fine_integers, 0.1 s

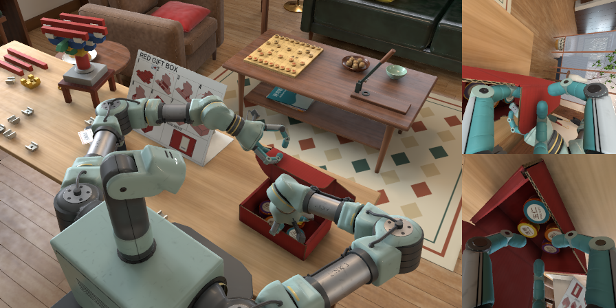R 508 -35 827, 41 16 -90, -46 89 -5, 45, tips 0 -31 133, 26 15 133, -27 15 132. L 596 56 965, 42 -75 -52, 59 -20 78, 28, tips 0 24 131, 17 -15 131, -19 -5 130. Base. Camera -229 -419 1806, 58 47 -67, 63 -78 0
50761,-3502,82702,-6472,26032,832,4530,0,-3064,13266,2635,1533,13274,-2675,1532,13247,59572,5590,96466,18828,9578,454,2847,0,2381,13125,1746,-1525,13133,-1912,-484,13001,0,0,0

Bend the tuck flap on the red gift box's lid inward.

50653,-3541,81878,-6437,25957,723,5485,0,-3071,13265,3902,2147,13761,-2733,1595,13242,59952,5606,96637,18410,10425,-146,6018,0,3181,13225,3446,-1925,13333,-3912,-2384,13401,-6,-2,0
